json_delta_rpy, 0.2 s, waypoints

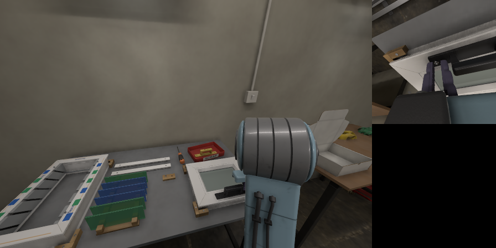R 368 -201 67, 0 0 -100, 13 99 0, 13. Camera 31 165 558, 90 -20 -40, -22 -98 0

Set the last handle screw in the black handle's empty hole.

{"arm": {"position": {"x": 1.5, "y": 2.0, "z": 26.0}}}
